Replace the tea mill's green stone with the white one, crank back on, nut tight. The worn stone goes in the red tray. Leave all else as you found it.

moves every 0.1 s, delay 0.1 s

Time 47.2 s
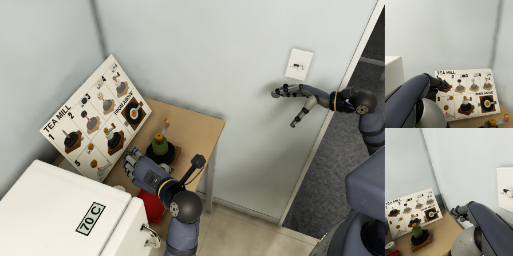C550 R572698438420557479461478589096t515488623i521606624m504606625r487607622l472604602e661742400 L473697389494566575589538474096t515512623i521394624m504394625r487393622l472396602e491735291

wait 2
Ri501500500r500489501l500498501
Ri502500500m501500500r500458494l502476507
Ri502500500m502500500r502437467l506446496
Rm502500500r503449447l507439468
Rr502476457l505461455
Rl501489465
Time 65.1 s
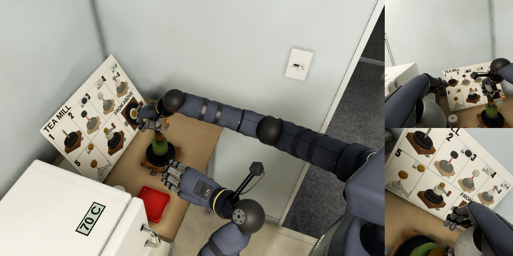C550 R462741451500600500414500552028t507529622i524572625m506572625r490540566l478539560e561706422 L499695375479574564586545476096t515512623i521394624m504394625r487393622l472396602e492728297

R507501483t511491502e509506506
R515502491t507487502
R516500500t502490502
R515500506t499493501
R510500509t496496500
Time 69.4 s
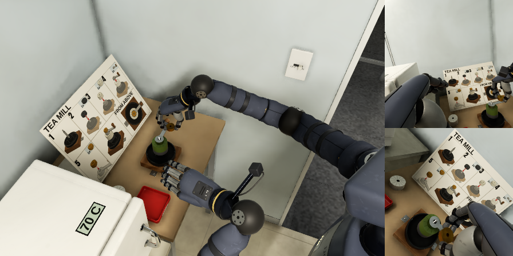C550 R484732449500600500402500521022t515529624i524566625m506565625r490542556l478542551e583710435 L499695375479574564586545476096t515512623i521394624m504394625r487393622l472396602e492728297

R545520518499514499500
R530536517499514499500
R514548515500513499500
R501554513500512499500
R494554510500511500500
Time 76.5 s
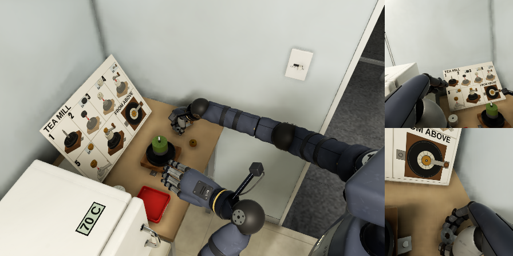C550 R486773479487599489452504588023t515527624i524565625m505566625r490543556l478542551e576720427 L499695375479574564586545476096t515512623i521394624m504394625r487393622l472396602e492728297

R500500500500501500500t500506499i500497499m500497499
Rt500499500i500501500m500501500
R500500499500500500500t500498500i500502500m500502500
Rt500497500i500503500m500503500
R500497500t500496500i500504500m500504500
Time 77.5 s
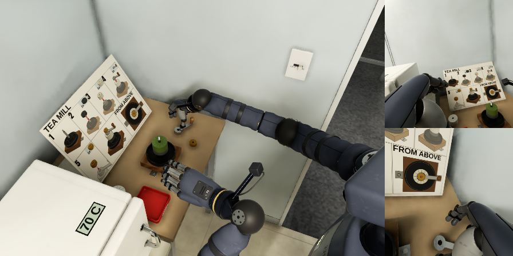C550 R485757478481598489455502589067t515506624i523588626m506588626r490541561l478540556e579718430 L499695375479574564586545476096t515512623i521394624m504394625r487393622l472396602e492728297

R497447488495509513500r500500502e511496508
R492457477495509514500e508502503
R488469466495510515500r500500502l501500502e504510496
R483486456495510515500r500500502e499518488
R480498451496509514500e496522483
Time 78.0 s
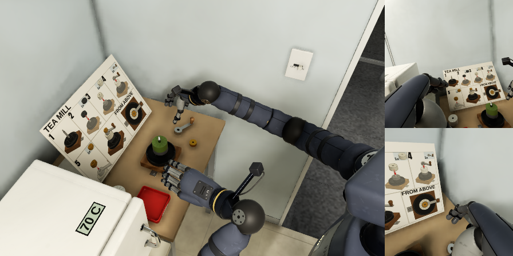C550 R481734466454588487472499596073t515503624i524591626m506590626r490541564l478540558e584719432 L499694375479574564586545476096t515512623i521394624m504394625r487393622l472396602e492728297

R481511452497507511500r500499501l500499501
R484520459497505509500
R489528473498503505500
R494532486
R498531495
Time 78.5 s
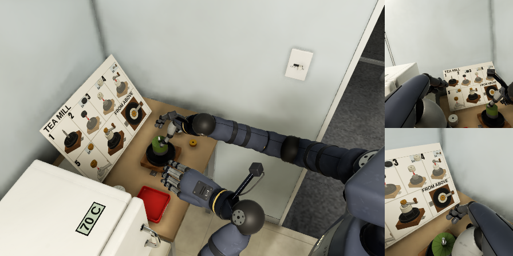C550 R472743446440579489482500598073t515503624i524591626m506590626r490540566l478539559e582731422 L499695375479574564586545476096t515512623i521394624m504394625r487393622l472396602e492728297

R500525498
R501514500
hold
R500500500
hold
Rt500504500i500497500m500496500
Rt500512500i500489500m500488500
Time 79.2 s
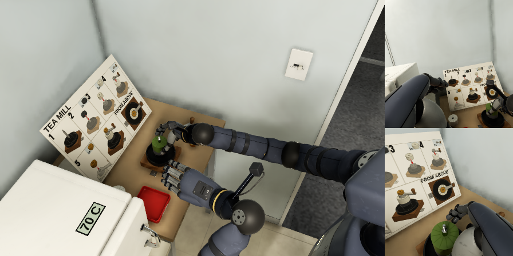C550 R472752446440579488482500598073t515503624i524591626m506590626r490540566l478539559e584735419 L499695375479574564586545476096t515512623i521394624m504394625r487393622l472396602e492728297

Rt500512500i500489500m500488500
Rt500511500i500489500m500488500
Rt500504500i500495500m500494500
Rt500499500i500499500m500499499
Rt501509499i500497499m500496498r500500499l501500499
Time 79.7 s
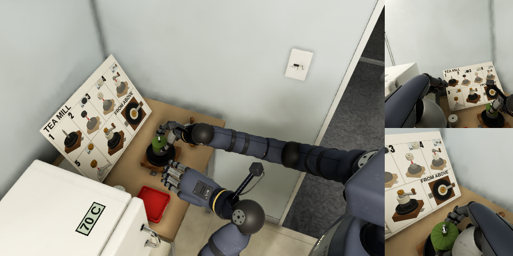C550 R472752446440579489482500598051t515513625i524579626m506578626r490540566l478539559e584735419 L499695375479574564586545476096t515512623i521394624m504394625r487393622l472396602e492728297

Rt501518497i499493498m500492497r500500497l501500497
R500498499t502524496i499489498m500489497
R500488500r500500497l501500497
R500476500t502523496i499487499m500487497r500500497l501501497e497491507
R500470500e496489509
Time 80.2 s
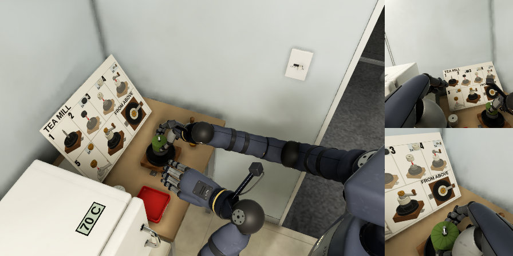C550 R472749446440579488482501598049t515515624i524578625m506578625r490540562l479539556e583734419 L499695375479574564586545476096t515512623i521394624m504394625r487393622l472396602e492728297

R500470499r500500497l500500498
R500469500t502524495i499488498r500500497l500500498
R499469497
R497479481
R495491463r499501498l500501499
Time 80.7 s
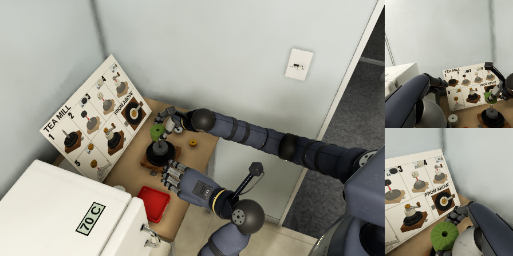C550 R471734445440579489482500598048t515514624i524578625m506577625r491540558l479540553e580729423 L499695375479574564586545476096t515512623i521394624m504394625r487393622l472396602e492728297

R494502453e490508486
R493508450e490510483
R493515451r500502499l500501499e490512480
R493520453500501500500e491514478
R494525456e494514477
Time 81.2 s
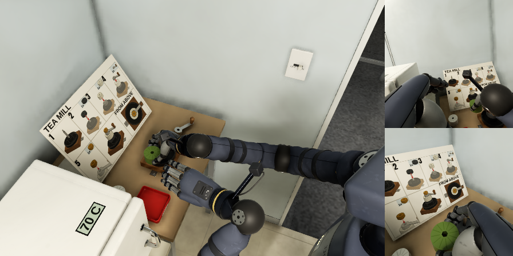C550 R468737420440579489482500598048t515514624i524578625m506577625r490542556l478541551e575733415 L499695375479574564586545476096t515512623i521394624m504394625r487393622l472396602e492728297

R494529458e496515477
R495532460e497515477
R495533461499500500500e498514476
R496533467e499512479
R497531475e501510483
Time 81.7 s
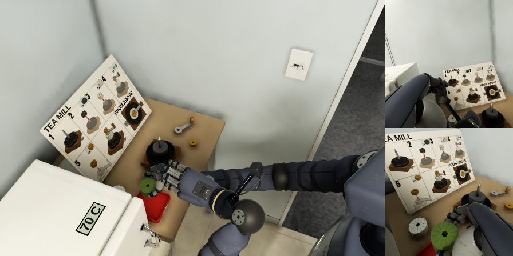C550 R465754398440579489483501598048t515514624i524577625m506577625r490542556l478541551e572741402 L499694375479574564586545476096t515512623i521394624m504394625r487393622l472396602e492728297

R499520486e501506490
hold
hold
hold
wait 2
R500512500501500500500
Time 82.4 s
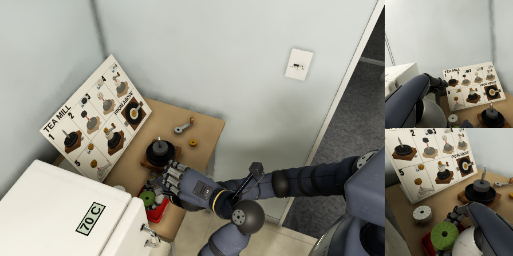C550 R464761393440579489483501598048t515514624i524577625m506577625r490542556l478541551e572743398 L499695375479574564586545476096t515512623i521394624m504394625r487393622l472396602e492728297

R501523500501501501500
R501526499
R500518500
R500510500
hold
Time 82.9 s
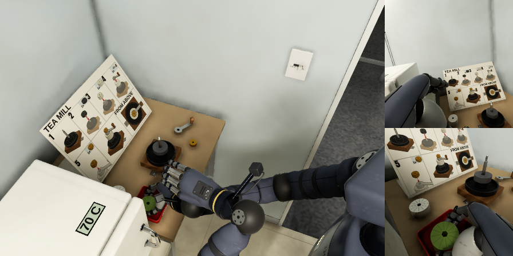C550 R464770393439579490484500599048t515514624i524577625m506577625r490542556l478541551e574746395 L499695375479574564586545476096t515512623i521394624m504394625r487393622l472396602e492728297

hold
Rt502518497i499491498m500491498
Rt501506500i500497500m500497500
Rt500499500i500501500m500501500
Rt500498500i500502500m500502500
Rt500497500i500503500m500503500
Rt500496500i500504500m500504500
Rt500492500i500509500m500509500r500500503l500500503
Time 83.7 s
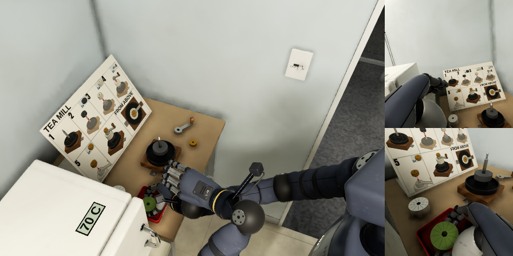C550 R464771393439579490483500599054t515511624i524580625m506580625r490542556l478541551e575746395 L499695375479574564586545476096t515512623i521394624m504394625r487393622l472396602e492728297

R500498500t500494500r500499504l500499503
R500486500r500498507l501498506
R499473500500499500500e493492507
R490470505500496500500r500500504l500500503e489487512
R480477511500491499500r500500502l500500502
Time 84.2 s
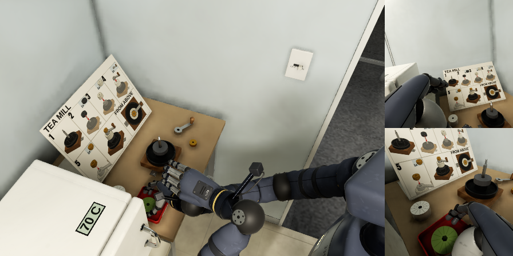C550 R464765393439579490483500599069t515505624i524589625m506588625r490540563l479539557e573744396 L499695375479574564586545476096t515512623i521394624m504394625r487393622l472396602e492728297

R470488517500487499500r500500502l500500502
R464497520500485500500
R461501521500484500500r500500501
R464500520500484501500
R478499512500490501500t500501500
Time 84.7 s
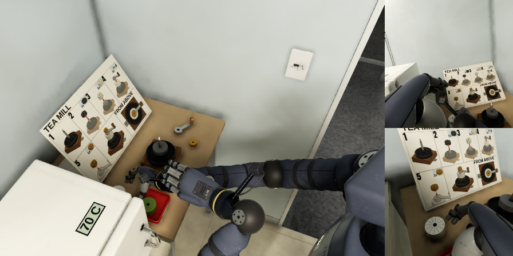C550 R448759401444579476461500592070t515504624i524589625m506588625r490540566l479539559e564734402 L499695375479574564586545476096t515512623i521394624m504394625r487393622l472396602e492728297

R493500505
hold
hold
R500500500
hold
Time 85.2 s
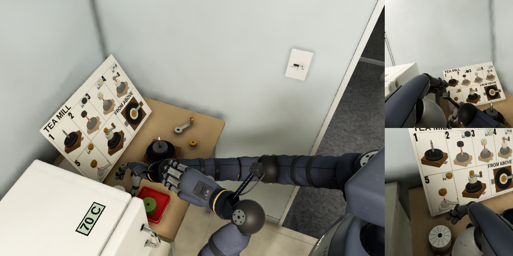C550 R443759404446579471453500588069t515505624i524589625m506588625r490540566l479540559e561730403 L499694375479574564586545476096t515512623i521394624m504394625r487393622l472396602e492728297

R494505501t500497500i500502500m500503500
R485512502
R482518502t500498500
R486520501
R492520501
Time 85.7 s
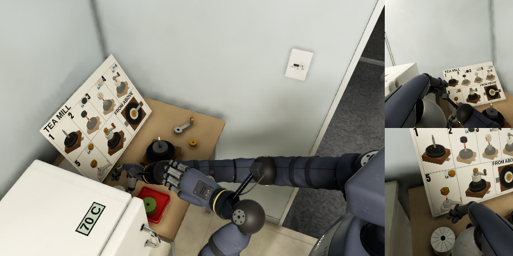C550 R438764405446579471453500588074t515503624i524591625m507591625r490540566l479540559e557728400 L499695375479574564586545476096t515512623i521394624m504394625r487393622l472396602e492728297

R498519500e496498495
R501514501
hold
R500501499
hold
